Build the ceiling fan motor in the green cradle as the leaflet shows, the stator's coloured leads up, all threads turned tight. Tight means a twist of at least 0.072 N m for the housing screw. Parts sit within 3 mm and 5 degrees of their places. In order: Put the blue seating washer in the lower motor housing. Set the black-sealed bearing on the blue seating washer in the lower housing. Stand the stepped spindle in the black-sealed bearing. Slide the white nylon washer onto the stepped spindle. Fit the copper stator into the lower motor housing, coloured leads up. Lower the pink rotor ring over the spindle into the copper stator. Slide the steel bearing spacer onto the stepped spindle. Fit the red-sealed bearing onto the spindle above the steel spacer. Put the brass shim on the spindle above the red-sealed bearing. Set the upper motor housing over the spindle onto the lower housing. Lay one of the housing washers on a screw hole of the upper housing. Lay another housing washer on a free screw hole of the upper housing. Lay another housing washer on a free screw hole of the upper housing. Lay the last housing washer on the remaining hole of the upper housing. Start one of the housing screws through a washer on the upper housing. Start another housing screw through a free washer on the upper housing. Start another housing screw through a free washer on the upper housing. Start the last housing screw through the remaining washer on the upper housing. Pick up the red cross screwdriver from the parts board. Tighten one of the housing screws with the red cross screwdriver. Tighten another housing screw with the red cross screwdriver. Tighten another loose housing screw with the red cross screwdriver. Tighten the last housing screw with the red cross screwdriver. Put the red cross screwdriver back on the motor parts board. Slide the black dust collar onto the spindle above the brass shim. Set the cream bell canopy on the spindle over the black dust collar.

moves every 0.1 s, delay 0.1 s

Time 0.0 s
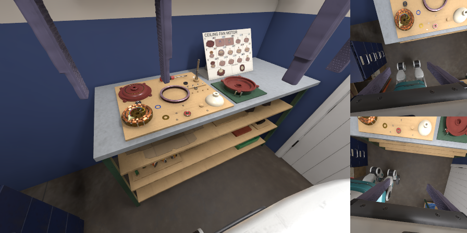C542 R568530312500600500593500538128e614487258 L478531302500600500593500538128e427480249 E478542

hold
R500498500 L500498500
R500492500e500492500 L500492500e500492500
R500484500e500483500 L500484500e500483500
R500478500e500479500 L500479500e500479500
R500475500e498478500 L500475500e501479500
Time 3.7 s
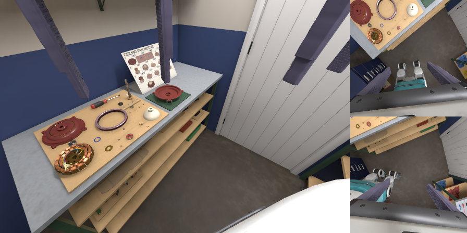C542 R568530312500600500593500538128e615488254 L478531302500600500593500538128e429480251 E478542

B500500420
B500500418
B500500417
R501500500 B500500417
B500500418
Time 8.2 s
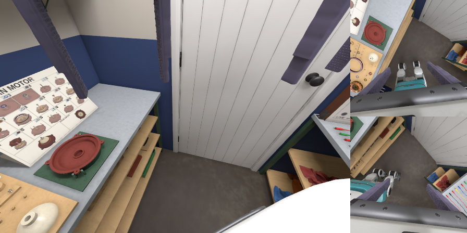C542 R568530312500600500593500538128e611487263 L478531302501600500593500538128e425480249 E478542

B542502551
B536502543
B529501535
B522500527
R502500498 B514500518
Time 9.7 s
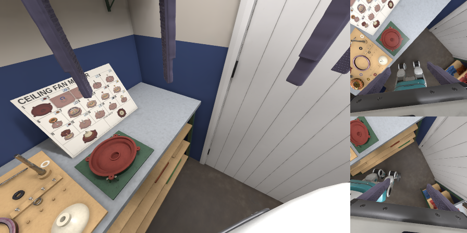C542 R573530307500600500595500531128e615487250 L483531304500600500595500531128e429480254 E482542

E620506
E639507
E647507
E644507
E630506
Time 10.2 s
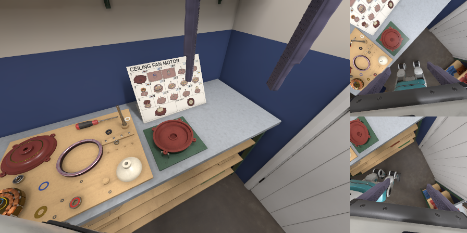C544 R606529242500600500593500463128e602487171 L534530297500600500593500463128e461479293 E522544

E606505
E574504
hold
hold
hold
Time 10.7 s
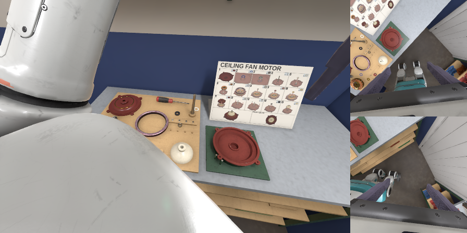C545 R600529192500600500566500425128e564486131 L561530274500600500566500425128e494479304 E549546

hold
hold
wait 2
L495499514500500500494
L489498530500500500484
L482499541
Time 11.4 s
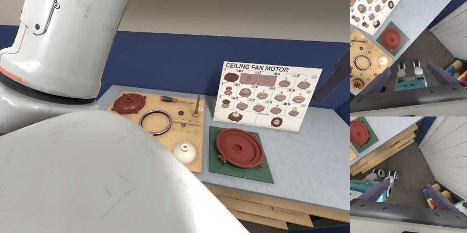C545 R599529191500600500565500424128e562486131 L560529278500600500565500424128e491479309 E549546

L476503544500499500475e471503528
L471508543e465504529
L467512539500499500490e463508529
L464517535e462511528
L462521532501500501491e461514526
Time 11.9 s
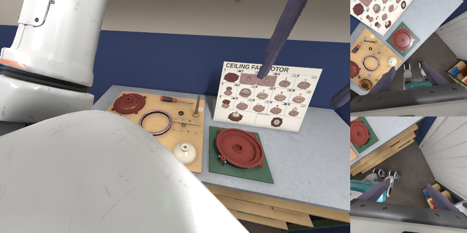C545 R599529191500600500565500424128e563486130 L544533300501600499566499425092e472483325 E549546

L461523528e460516523
L460524526500499501491e459518521
L460524526e459521518
L460524526500500501491e459524515
L460524526
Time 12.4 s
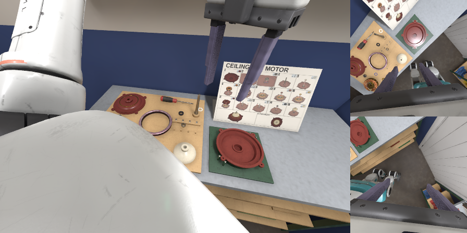C545 R599529191500600500565500424128e563486130 L522547316501600499567499426066e448495336 E549546

L461524526500499501491
L460525526
L460525526501499501491
L460526526
L461527524500500501493
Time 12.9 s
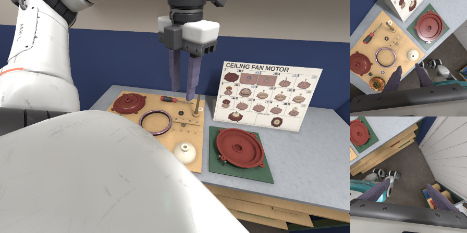C545 R599529191500600500565500424128e563486130 L500561330501600500568499427047e425515340 E549546

L462529522
L462532520501499501500
L462534518
L463536515
L465538512
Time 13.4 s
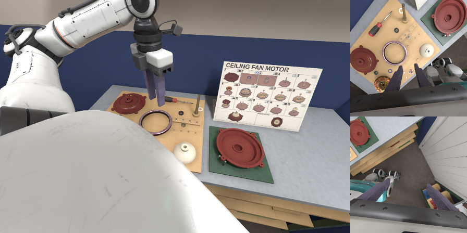C545 R599529191500600500565500424128e563486130 L479579342500600500568499427040e407539332 E549546

L466539511500499500500
L467540510e474526468
L467540509e474513466
L466540509e476506466
L466540509e481507468
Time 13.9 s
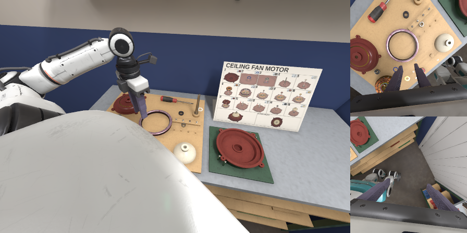C545 R599529191500600500565500424128e563486130 L460601347501600499569499428040e392552314 E549546

L466540510501499501500e484508470
L467539509e488509473
L472534507
L479526506
L489514503
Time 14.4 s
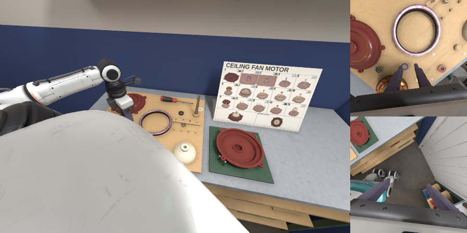C545 R599529191500600500565500424128e563486130 L442622352500600499570500428040e386555302 E549546

L497504501
hold
L500499500
hold
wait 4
L498509501
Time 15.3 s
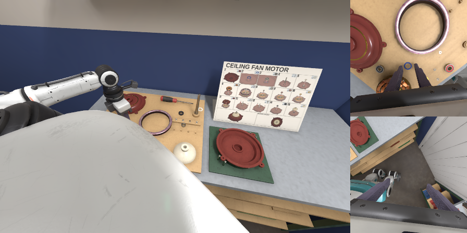C545 R599529191500600500565500424128e563486130 L440624352500600500570500428040e386555301 E549546

L497517501
L498515501e499502498
L499510500e500504498
L500505500
L500502500
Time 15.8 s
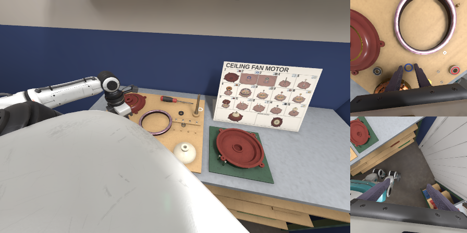C545 R599529191500600500565500424128e563486130 L440630352500600500570500428040e386556301 E549546

hold
L500502500500500500494
hold
hold
L499502500500500500494
hold
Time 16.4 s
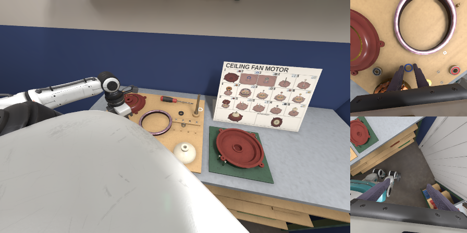C545 R599529191500600500565500424128e563486130 L440630352500600500570500428030e386556301 E549546

L499502500500499500494
hold
hold
hold
hold
L502493499
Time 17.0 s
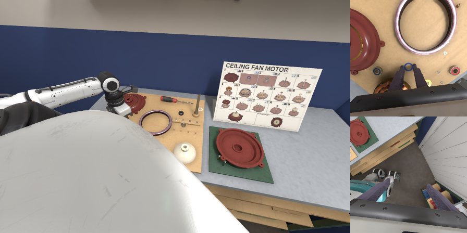C545 R599529191500600500565500424128e563486130 L440630353500600500570500429030e386556301 E549546

L507484498
L521477495
L534476492e510497523
L543480491
L547486490
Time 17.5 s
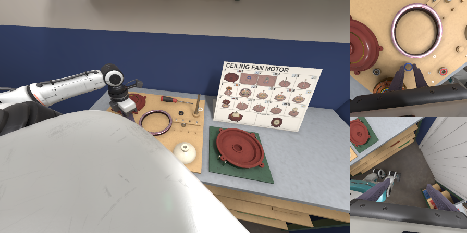C545 R599529191500600500565500424128e563486130 L451620350500600500570500429030e390553310 E549546

L549491489
L550494489
L551497489
L551499488
L552500489
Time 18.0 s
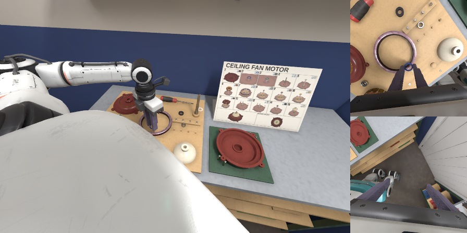C545 R599529191500600500565500424128e563486130 L478617344499600500570501429030e408539334 E549546

L551501489
L551500489
L552500489
L552500489
L551500489
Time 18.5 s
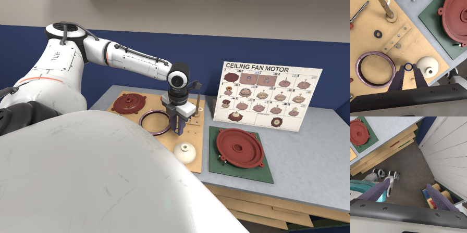C545 R599529191500600500565500424128e563486130 L507617338499600500570501429030e439528348 E549546

L551501490
L551503490e553494502
L551504489e553496498
L551504489e552499494
L550505489
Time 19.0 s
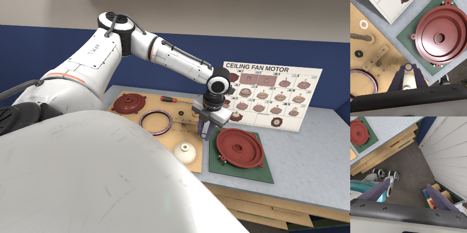C545 R599529191500600500565500424128e563486130 L535618332499600500570500429030e470526348 E549546

L550506489
L550508489
L549508490
L541506492
L530505494
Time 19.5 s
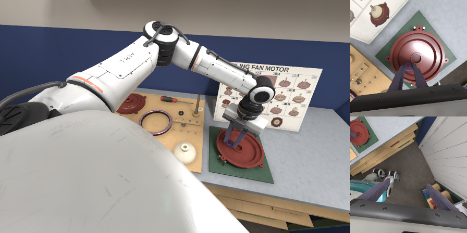C545 R599529191500600500565500424128e562486130 L562622325499600499570500429030e495531339 E549546

L516503498
hold
L500500501
hold
hold
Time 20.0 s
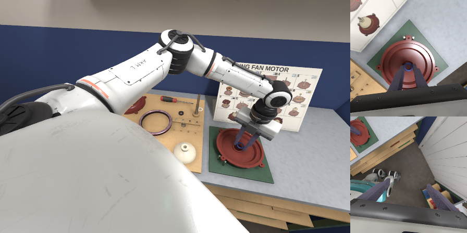C545 R599529191500600500565500424128e563486130 L568623324500600500570500429030e498533337 E549546

hold
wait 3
L499503501
L497507502500501500500e501500500
L497508501
L500506500
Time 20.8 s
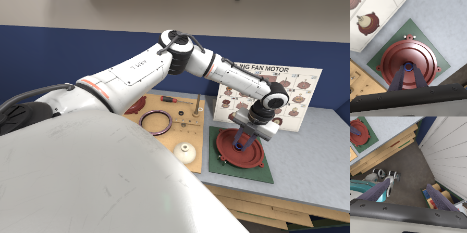C545 R599529191500600500565500424128e563486130 L568625325500600500570500428030e498533338 E549546

L500505500
hold
L500500500
hold
hold
L500500500500500500510
L500500500500500500507
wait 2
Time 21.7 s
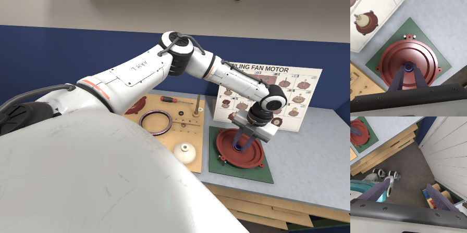C545 R599529191500600500565500424128e563486130 L568626325500600500570500428033e498534337 E549546

hold
hold
L496495502
L488485504500499500500
L476480508
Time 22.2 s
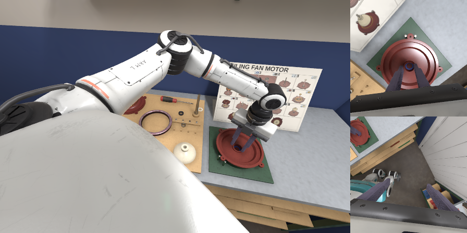C545 R599529191500600500565500424128e562486130 L565623326500600500570500429037e495532339 E549546

L462482513500499500500
L453486516500498500500e454487518
L450491516e452489515
L450495516499498501500e451495512
L449497517e449499509
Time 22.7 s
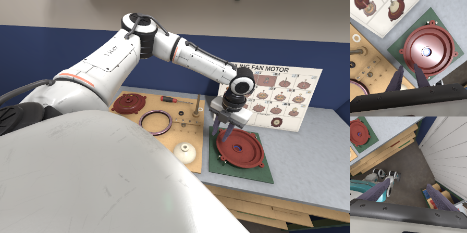C545 R599529191500600500565500424128e563486130 L541616334501600500572499431037e470526348 E549546

L449499517500498501500e449500505
L449500517e450501501
L449500517500498501503
L449500516
L450501516500498501500
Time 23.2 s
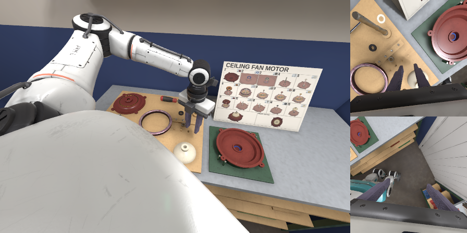C545 R599529191500600500565500424128e563486130 L512616343501600500574499433037e439528348 E549546

L450500517
L450500517500498501500
L450501517
L450501517500498501500
L449501517
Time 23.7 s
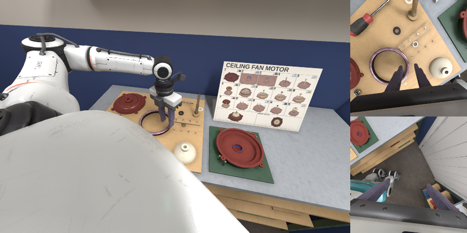C545 R599529191500600500565500424128e563486130 L484616352501600500577499436040e411538336 E549546

L449501517500498501500
L450502517e471520470
L450504516500498501500e475520470
L450505517501498501500
L449506517501498501500
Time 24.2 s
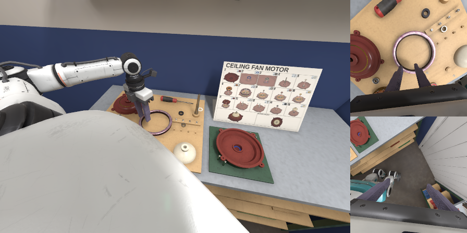C545 R599529191500600500565500424128e563486130 L456618361501600500579499438040e394549318 E549546

L450506517500498501500
L450507517500498501500e490508481
L450507517e492508483
L455506515501498501500e495506488
L464505512
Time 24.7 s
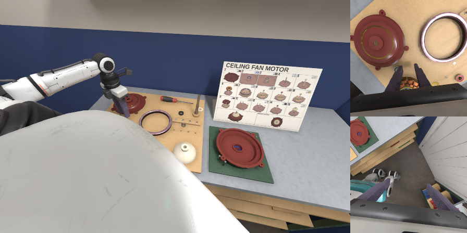C545 R599529191500600500565500424128e563486130 L429621370501600500581499441040e388553307 E549546

L476504508
hold
L499500501
hold
hold
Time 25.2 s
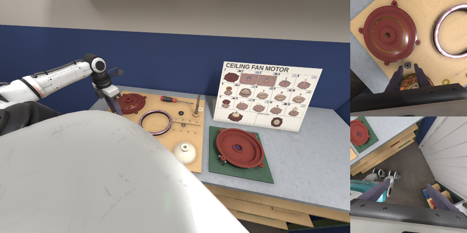C545 R599529191500600500565500424128e563486130 L422622372500600500581500441040e387553306 E549546

L500500500
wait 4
L499508501
L497515502
L498514502
L500510501
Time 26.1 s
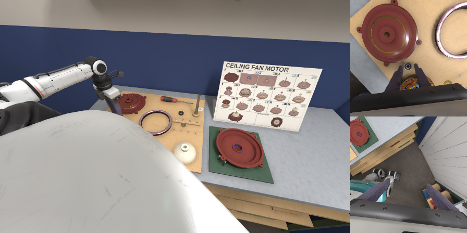C545 R599529191500600500565500424128e563486130 L422626373500600500581500442040e387553306 E549546

L500505500
hold
hold
L500500500500500500460
hold
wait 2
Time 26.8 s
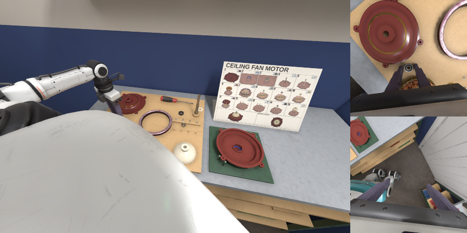C545 R599529191500600500565500424128e563486130 L422628373500600500581500441040e388553306 E549546

hold
hold
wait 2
L504492498
L511484496e501502501
L526484491e503501505
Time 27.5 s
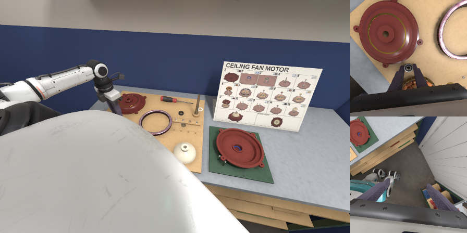C545 R599529191500600500565500424128e563486130 L423626372500600500581500441031e388553306 E549546

L541488487e506498512
L548489484e507496515
L550488483e510492520
L551489483e513492523
L552490483
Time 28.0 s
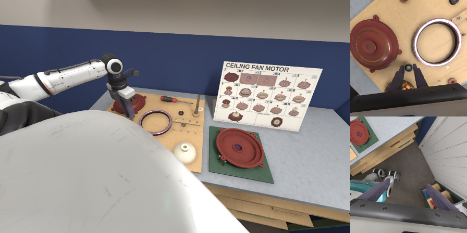C545 R599529191500600500565500424128e563486130 L447619365499600501581501441031e392550315 E549546

L552492483
L551494483
L551495483
L552496483
L552497483
